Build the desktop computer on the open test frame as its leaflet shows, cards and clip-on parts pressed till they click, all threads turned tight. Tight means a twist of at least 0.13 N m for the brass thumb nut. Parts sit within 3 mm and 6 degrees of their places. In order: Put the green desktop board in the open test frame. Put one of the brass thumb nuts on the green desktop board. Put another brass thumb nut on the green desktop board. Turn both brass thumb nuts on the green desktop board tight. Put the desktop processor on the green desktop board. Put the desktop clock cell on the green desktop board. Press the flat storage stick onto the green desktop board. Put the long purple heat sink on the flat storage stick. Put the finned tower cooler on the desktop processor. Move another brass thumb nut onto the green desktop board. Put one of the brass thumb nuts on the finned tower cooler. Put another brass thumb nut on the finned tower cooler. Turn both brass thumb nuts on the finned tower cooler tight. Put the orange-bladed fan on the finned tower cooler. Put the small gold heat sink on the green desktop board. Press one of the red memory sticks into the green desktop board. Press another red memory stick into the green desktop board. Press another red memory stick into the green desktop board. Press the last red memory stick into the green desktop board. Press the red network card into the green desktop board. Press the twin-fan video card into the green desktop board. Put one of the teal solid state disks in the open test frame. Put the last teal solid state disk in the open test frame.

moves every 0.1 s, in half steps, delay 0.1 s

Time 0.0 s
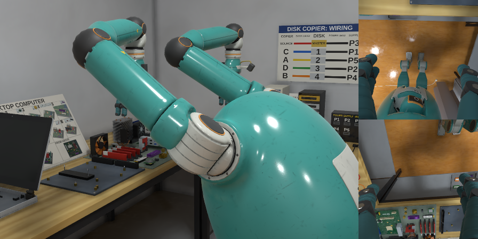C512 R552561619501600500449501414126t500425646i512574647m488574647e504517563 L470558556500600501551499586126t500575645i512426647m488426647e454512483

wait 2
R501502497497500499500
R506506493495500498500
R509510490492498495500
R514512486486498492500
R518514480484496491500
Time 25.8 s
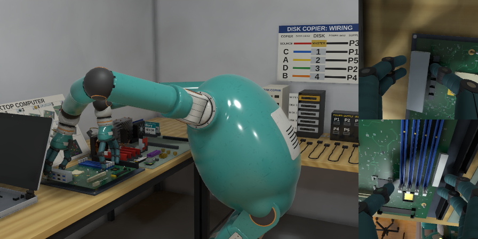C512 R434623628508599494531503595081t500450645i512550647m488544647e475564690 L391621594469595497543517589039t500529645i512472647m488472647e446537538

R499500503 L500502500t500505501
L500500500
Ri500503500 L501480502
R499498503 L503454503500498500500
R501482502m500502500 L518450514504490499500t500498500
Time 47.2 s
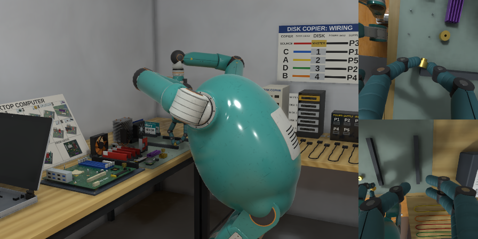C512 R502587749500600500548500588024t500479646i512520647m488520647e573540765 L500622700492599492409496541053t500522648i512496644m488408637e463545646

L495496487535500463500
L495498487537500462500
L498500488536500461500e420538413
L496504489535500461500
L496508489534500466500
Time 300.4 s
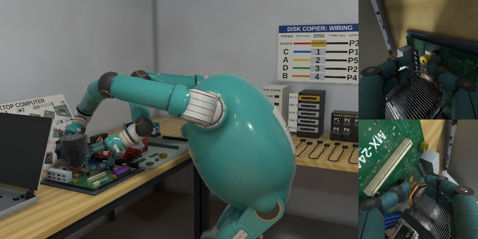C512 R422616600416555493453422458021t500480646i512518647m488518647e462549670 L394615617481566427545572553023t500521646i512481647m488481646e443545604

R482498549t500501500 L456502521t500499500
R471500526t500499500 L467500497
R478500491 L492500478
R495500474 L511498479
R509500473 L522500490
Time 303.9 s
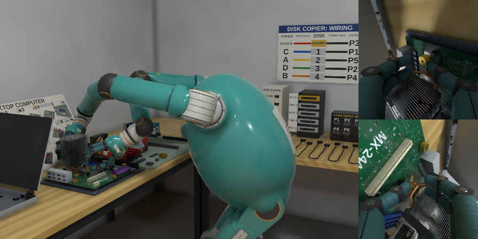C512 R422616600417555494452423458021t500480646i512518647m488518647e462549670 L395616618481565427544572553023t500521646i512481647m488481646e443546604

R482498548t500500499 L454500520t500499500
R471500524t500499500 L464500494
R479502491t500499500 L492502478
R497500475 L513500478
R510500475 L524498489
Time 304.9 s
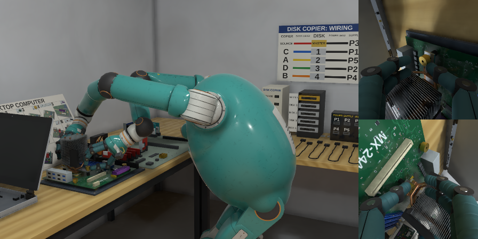C512 R422616600417555494452423458021t500480646i512518647m488518647e462549670 L395616618481565427544572553023t500521646i512481647m488481646e443546604

R482500548t500501500 L456500521
R471500524t500499500 L464500496
R478500491 L490502478
R497500475 L511500479
R510500475 L523498487
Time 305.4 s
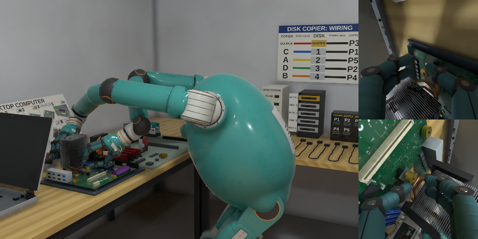C512 R418616606416555495452423459021t500480645i512518647m488518647e460548675 L389616619481565427544573553022t500520646i512481647m488481646e444551608

R510500469 L527500486
R504500466t500502500 L524500478
R516500479t500504500 L518500496
R526500501 L514502520
R523500510 L510502526t500498499
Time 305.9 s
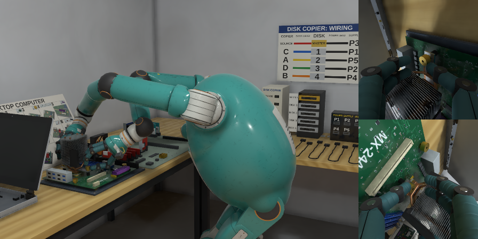C512 R422616600417555494452423458021t500480646i512518647m488518647e462549670 L395616618481565427544572553023t500521646i512481647m488481646e443546604

Lt500499500
Rt500499500
hold
R497502503 L496500500
R484502525500498500500 L472500504
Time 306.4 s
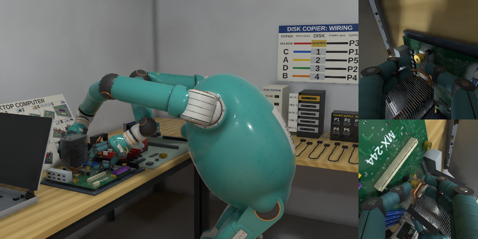C512 R424616602416555494452422459020t500481646i512518647m488518647e462549670 L395616620481565427544573553022t500520646i512481647m488481646e444547606

R469500542 L449502506
R468500523 L464502494
R478500491 L492500479
R496500474 L513496478
R509500473 L523498487
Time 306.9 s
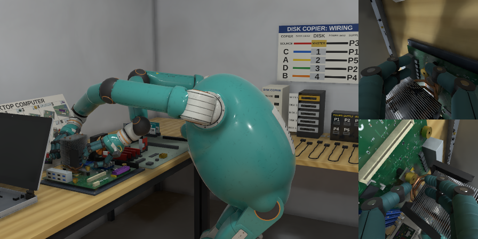C512 R418616605416555494452423458022t500479646i512518647m488518647e461548674 L389616619480565427544572553022t500520646i512481647m488481646e443549607

R510500469 L526500484499500498500
R506500464t500503499 L521500477
R516500475t500505499 L518502496
R520502503t500506499 L510502520
R506502534 L481502529t500498499
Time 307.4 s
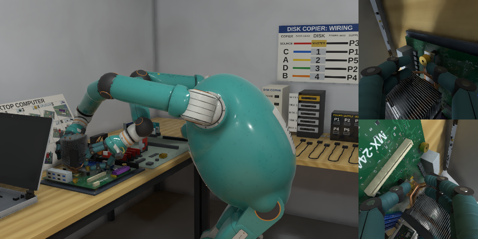C512 R422616601417555494452423458020t500481645i512518647m488518647e461549670 L395616618481566427545572553022t500520646i512481647m488481646e443547605

R480498550t500501500 L454500520
R471500526t500499500 L464502496
R479502491 L492502479t500501500
R496500474 L513498478
R509500473 L523498487
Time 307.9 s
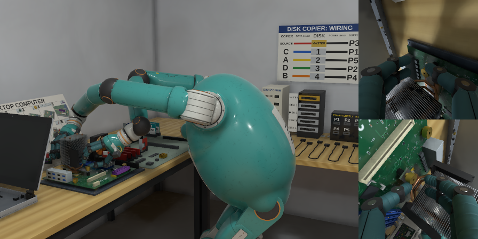C512 R418616605416555494452423458022t500480646i512518647m488518647e461548674 L389616619480566427545572553023t500521645i512481647m488481646e443550607

R509500467 L526500484
R506500464 L522500479t500499500
R516500475t500504500 L518500496t500498500
R522500502t500506500 L510502520t500497500
R506500534t500504500 L482502530t500497500
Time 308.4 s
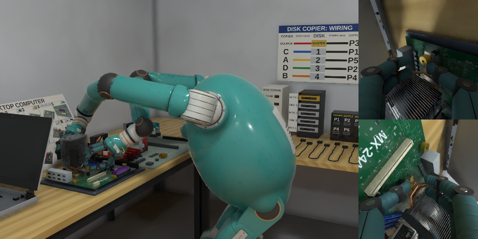C512 R422616600417555494452423458021t500480646i512518647m488518647e462549670 L394616618481566427545572553023t500521645i512481647m488481646e443546603

R480500548t500501500 L456502521t500499500
R471500524t500499500 L464502496
R479502491 L490500478t500501500
R497500475 L511498479
R510500475 L523498487
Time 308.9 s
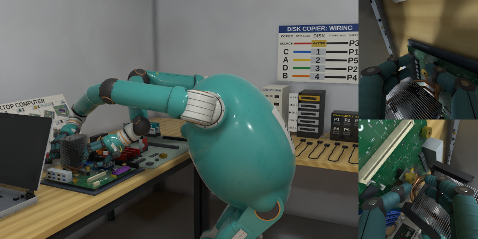C512 R418616606416555494452423458021t500480646i512518647m488518647e460548675 L389616619481565427545572553022t500520645i512481647m488481646e444551608

R509500467t500501499 L526500484e499472479
R505500462t500502499 L524500478
R516500475t500504499e501510491 L519502495
R520502503t500506499e498504505 L510504520t500497500
R507502536e492498531 L480502531
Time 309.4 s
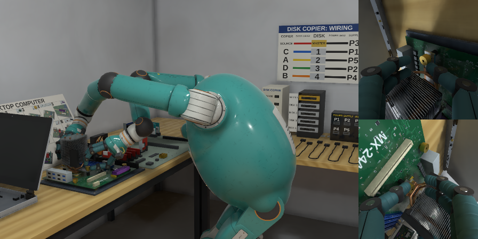C512 R422616601417555493452423458020t500481645i512518647m488518647e461549670 L395616618481566427545572553023t500521646i512481647m488481646e443546605

R480498550t500501500e491492544 L455500521t500499500
R471500524t500499500 L464500496
R479502491 L492502478t500501500
R496500474 L513498478
R509498473 L523498487
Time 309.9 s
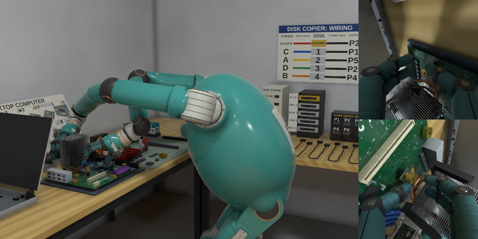C512 R418616606417555494452423458021t500480645i512518647m488518647e460549675 L389616619481565427545572553022t500520646i512481647m488481646e444551608

R509500467 L526500484
R506502464t500503500 L521500477t500499500
R515500477t500505500 L518502496
R523500500 L514502520t500497499
R522500509 L510502526t500497499
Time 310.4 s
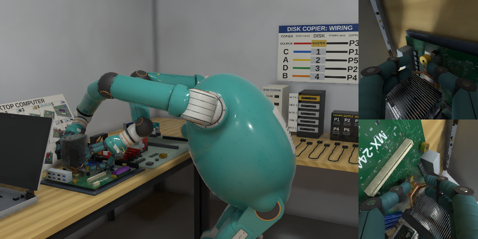C512 R422616600417555494452423458021t500480646i512518647m488518647e462549670 L395616618481566427545572553023t500521646i512481647m488481646e443546604

Rt500500499 Lt500499500
R503500501t500499500
Rt500499500
R498500505 L496500500
R485500527 L472500506
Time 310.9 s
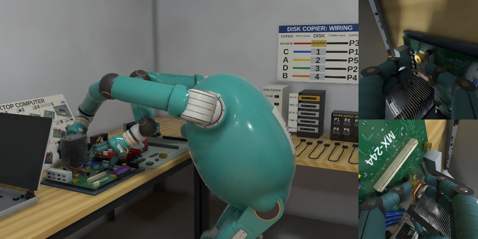C512 R424616602416555493453422458020t500481646i512518647m488518647e461549671 L395616620481565427545572553022t500520646i512481647m488481646e444547606

R471500543 L452500508
R471502524 L464502494
R480500493 L492500479
R497500475 L514498480
R509500473 L521498488
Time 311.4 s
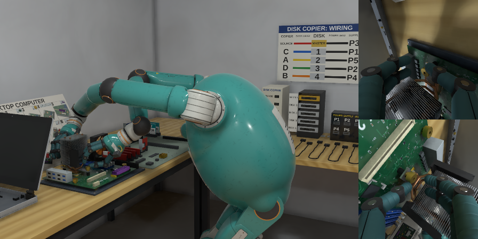C512 R418616605416555494452423458021t500480646i512518647m488518647e461549674 L389616619480566427545572553022t500520646i512481647m488481646e443549607

R508500469 L526500484
R506500464 L524500478
R515500477t500504500 L518502496
R521500505t500505499 L508502521
R507500536498500501500 L482502530t500498499
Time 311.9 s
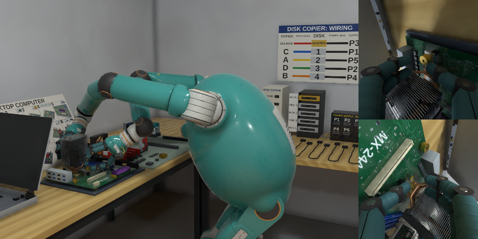C512 R422616600417555494452423458021t500480646i512518647m488518647e462549670 L395616618481566427545572553023t500521646i512481647m488481646e443546604

R482500549t500500499 L456500521
R471502524t500499500 L464502496
R478500491 L490502478t500501500
R495500474 L511500479
R509500473 L523498487
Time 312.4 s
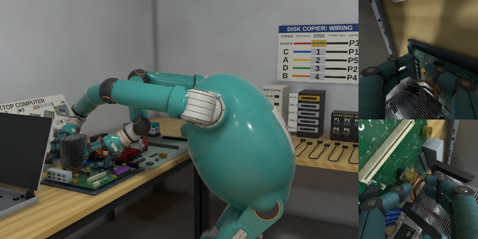C512 R418616606416555494452422459021t500480645i512518647m488518647e460548675 L389616619481565427545572553022t500520645i512481647m488481646e444551608

R510500469 L527498486
R506500466t500503500 L522500479
R517500477t500505500 L518502497
R523500504t500506499 L510502520t500497500
R506500534t500503499 L482502530
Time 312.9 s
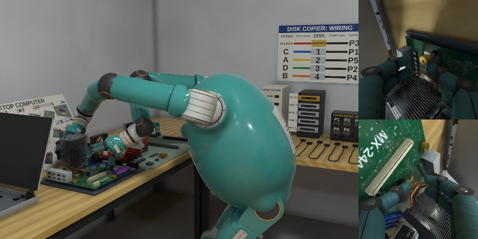C512 R422616600417555494452423458021t500481646i512518647m488518647e462549670 L394616618481566427545572553023t500521645i512481647m488481646e443546604

R480498548t500500499 L456500519t500499500
R471500524t500499500 L464502496
R478502491 L490500478t500501500
R497502475 L513500478
R510500475t500499500 L523498487
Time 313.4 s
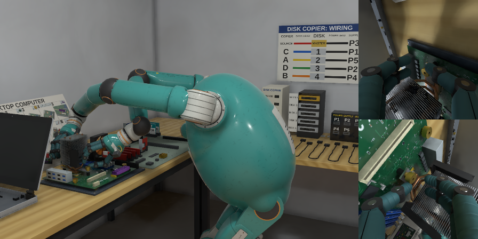C512 R418616606416555494452422459020t500481645i512518647m488518647e460548675 L389616619481565427545572553022t500520645i512481647m488481646e444551608

R510500469 L527500486
R504500464t500502500 L522500479
R515500477t500504500 L518500496t500498500
R523500504t500505500 L510502520
R507500536 L482502530
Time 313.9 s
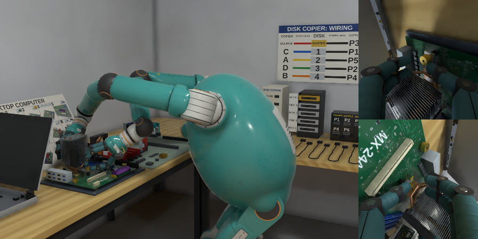C512 R422616600417555494452423458021t500480646i512518647m488518647e462549670 L394616618481566427545572553023t500521645i512481647m488481646e443546603

R480498548t500500499 L456500521
R471500524t500499500 L464500496
R479502491t500499500 L490500478
R497500475 L511500479
R510500475 L523500487
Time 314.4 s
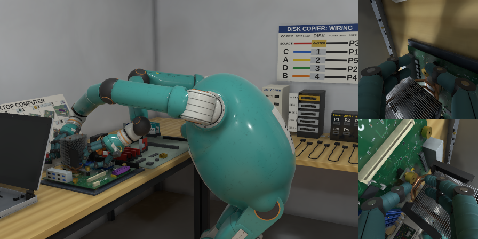C512 R418616605416555494452422459022t500479646i512518647m488518647e461548674 L389616619480566427545572553022t500520645i512481647m488481646e443550607

R510500469 L527500486e499472479
R506500464 L524498478
R515500477t500504499 L519500495t500499500
R523500500t500505499 L513500518
R523500510 L509502524
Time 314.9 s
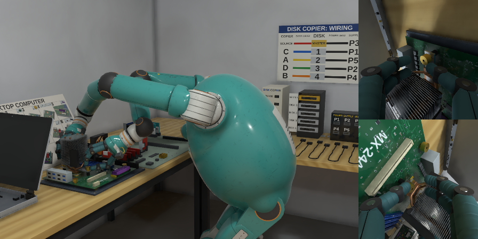C512 R422616600417555494452423458021t500480646i512518647m488518647e462549670 L395616618481566427545572553023t500521646i512481647m488481646e443546604

Rt500501500
Rt500499500
hold
R497502503 L496500501
R484502525 L471502509
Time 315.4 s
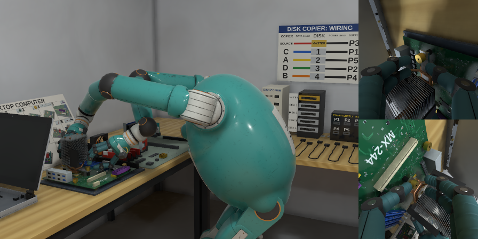C512 R424616602416554493453422459020t500481645i512518647m488518647e461548671 L395616620481565427545572553022t500520646i512481647m488481646e444547606

R471500541 L450502510
R470500522 L464502494
R478500491 L492500479
R495500476 L513498478
R509500473 L523498487
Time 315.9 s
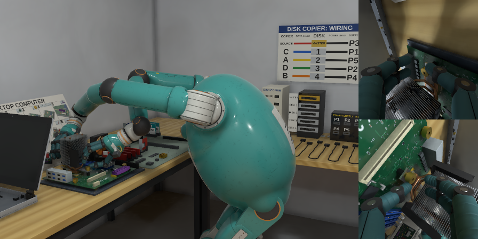C512 R418616606416555494452422459021t500480645i512518647m488518647e460548675 L389616619481565427545572553022t500520646i512481647m488481646e444551608

R509500467 L524500485498500501500
R506500464t500503500 L522500479
R517500477t500505500 L518502497
R523500504t500506499 L510502520
R506500534 L480502531t500498500
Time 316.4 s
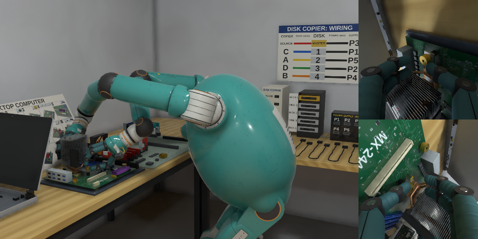C512 R422616600417555494452423458021t500480646i512518647m488518647e462549670 L395616618480565427545573552023t500521646i512481647m488481646e443546604

R480500548t500500499 L456500521t500499500
R471502524t500499500 L466502496
R479502491 L492502478
R497500475 L511498479t500501500
R510498475 L521498488
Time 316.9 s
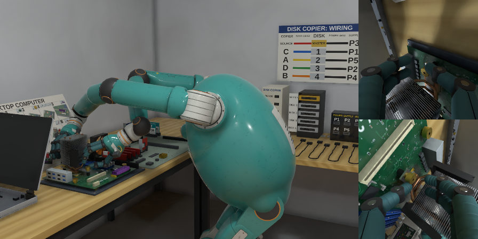C512 R418616606416555494452422459021t500480645i512518647m488518647e460548675 L389616619480565427545573552022t500520646i512481647m488481646e444551608

R509500467 L526500484
R505500462 L524500478t500499500
R513500478t500504500 L518500497
R522500507 L508502522
R507500536t500504500 L482502530t500497499
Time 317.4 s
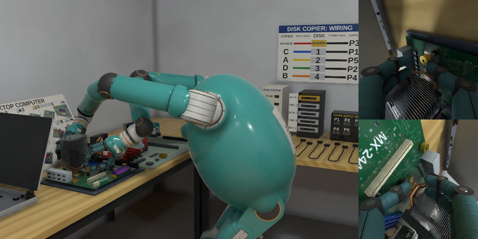C512 R422616601417555493452423458020t500481646i512518647m488518647e462548670 L395616619480565427545573552023t500521646i512481647m488481646e443547605

R482498548t500501500 L456502519t500499500
R471500524t500499500 L464502494
R478502491 L492502478
R495500476 L512498481
R509500473 L524498489
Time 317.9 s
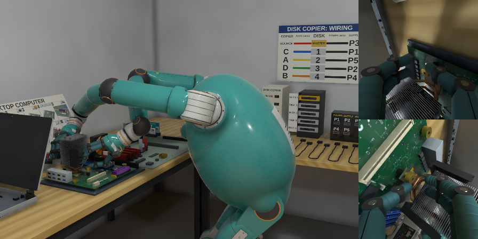C512 R418616606416555494452422459021t500480646i512518647m488518647e460548675 L389616619480565427545573552022t500520646i512481647m488481646e444551608

R511500466 L526500484
R507500463t500503499 L523500476
R516502475t500505499 L519500495
R522502500 L510502520
R506500534t500504499e492498531 L480502531t500499499
